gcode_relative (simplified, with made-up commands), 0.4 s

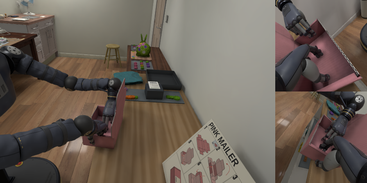R 546 -82 829, 4 8 -100, 19 98 9, 27, tips 15 25 124, 23 68 126, 6 68 125, -10 39 70, -21 39 59. L 590 65 797, 2 -1 -100, 16 99 0, 65, tips 15 -6 124, 24 -86 125, 6 -86 125, -10 -40 66, -21 -39 60. Base. Camera 671 -664 1428, 8 87 -50, 100 -4 8

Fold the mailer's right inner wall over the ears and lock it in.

T1 G91 G1 X0.0 Y-0.6 Z13.1 A-1.2 B-0.1 C-0.1 S27.3
T1 M100 (ring) 0.2 -0.5 -3.8
T2 G91 G1 X-0.4 Y0.2 Z32.5 A0.0 B0.0 C0.0 S63.3
T2 M100 (thumb) 0.1 -1.2 -0.1
T2 M100 (index) 0.0 1.1 -0.2
